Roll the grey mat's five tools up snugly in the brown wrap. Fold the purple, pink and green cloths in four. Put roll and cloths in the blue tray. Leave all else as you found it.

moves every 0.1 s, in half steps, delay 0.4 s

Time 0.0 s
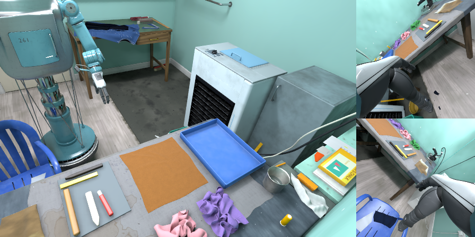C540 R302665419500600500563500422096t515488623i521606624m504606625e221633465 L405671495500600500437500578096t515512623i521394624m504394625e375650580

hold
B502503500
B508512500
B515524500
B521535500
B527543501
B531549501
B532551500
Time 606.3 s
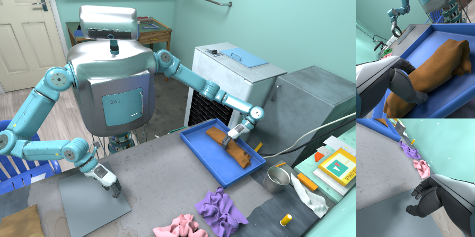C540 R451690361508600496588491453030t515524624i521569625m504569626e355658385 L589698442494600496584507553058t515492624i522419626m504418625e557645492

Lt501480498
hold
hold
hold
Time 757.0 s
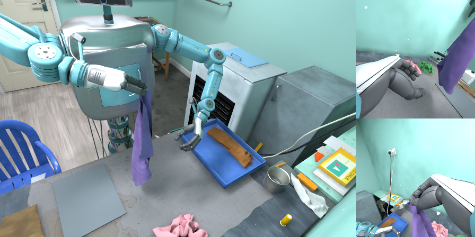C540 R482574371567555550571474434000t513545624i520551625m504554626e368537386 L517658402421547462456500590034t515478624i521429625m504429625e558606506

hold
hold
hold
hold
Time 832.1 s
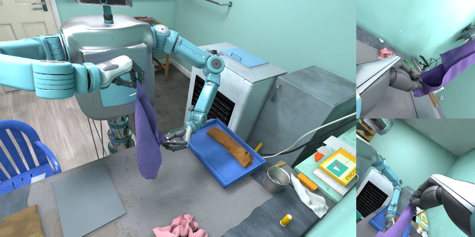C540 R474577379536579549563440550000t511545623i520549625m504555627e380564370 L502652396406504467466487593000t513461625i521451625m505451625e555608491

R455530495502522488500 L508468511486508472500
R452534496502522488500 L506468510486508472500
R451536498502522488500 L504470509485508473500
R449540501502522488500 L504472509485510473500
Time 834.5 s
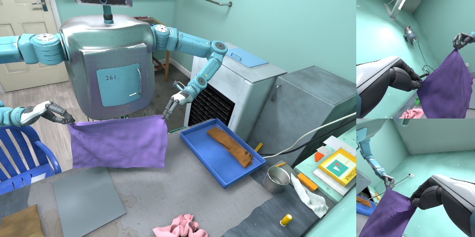C540 R417623386586550499550414498000t512545623i520550625m504555627e312586418 L499628407449570449518566573000t512460625i521452625m505450625e559600511

R500500500
hold
L500500500
hold
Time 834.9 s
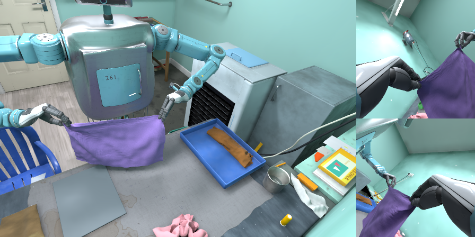C540 R412628388587550497550413497000t512545623i520550625m504555627e311586421 L496628406454569444522570568000t512459625i521452625m505450625e558604511

hold
hold
hold
hold
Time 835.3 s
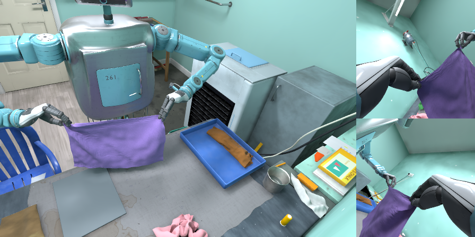C540 R412628388587550496550413497000t512545623i520550625m504555627e311586421 L496628406454568443522571567000t512459625i521452625m505450625e558605512

hold
hold
hold
hold
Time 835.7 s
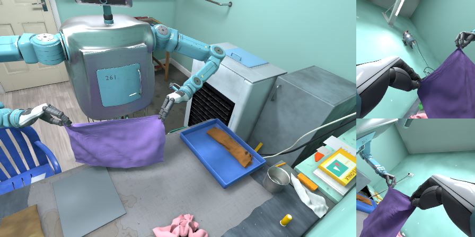C540 R412628388587550496550413497000t512545623i520550625m504555627e311586421 L496628406454568443522571567000t512459625i521452625m505450625e558605512

hold
hold
hold
hold
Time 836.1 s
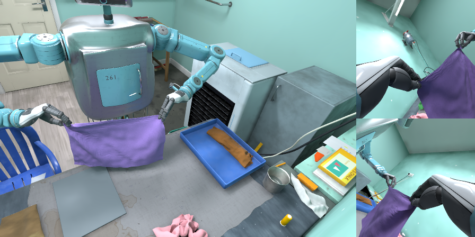C540 R412628388587550497550413497000t512545623i520550625m504555627e311586421 L496628406454568443522571567000t512459625i521452625m505450625e558605512

hold
hold
hold
hold
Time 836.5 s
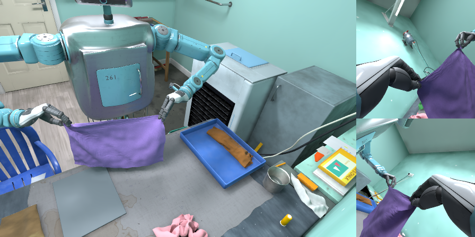C540 R412628388587550497550413497000t512545623i520550625m504555627e311586421 L496628406454568443522571567000t512459625i521452625m505450625e558605512

hold
hold
hold
hold
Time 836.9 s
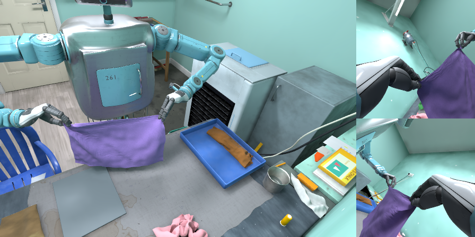C540 R412628388587550496550413497000t512545623i520550625m504555627e311586421 L496628406454568443522571567000t512459625i521452625m505450625e558605512

hold
hold
hold
hold
R498500503 L501500503
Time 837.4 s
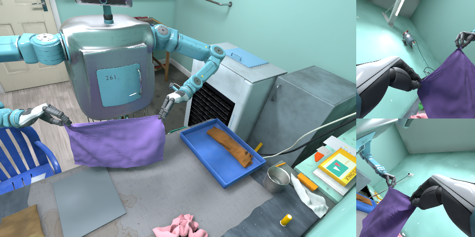C540 R412628388587550496550413497000t512545623i520550625m504555627e311586421 L496628406454568443522571567000t512459625i521452625m505450625e558605512

R496500516 L496500519
R493502533 L494502536
R491504541 L492504546
R490506542 L491506548
R490510542 L490510547
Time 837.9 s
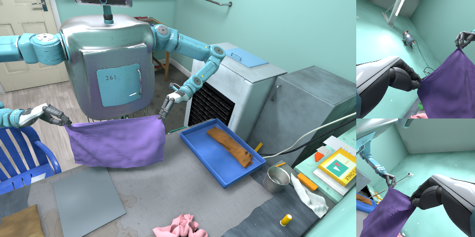C540 R412628388587550496550413497000t512545623i520550625m504555627e311586421 L496628406454568443522571567000t512459625i521452625m505450625e558605512

R491512541 L491512545
R490512538e495498525 L491512545
R491512536e495500525 L493512542
R492510530e498494512 L494512536
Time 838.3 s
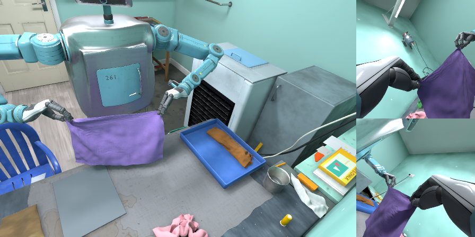C540 R410629396587550496550413497000t512545623i520550625m504555627e310584426 L494629415455568443522571567000t512459625i521452625m505450625e557605520

R493510524e501490498 L495512529
R495512520e502492492 L496512523
R496514519e501494489 L496512523
R495514518e500494491 L496514523
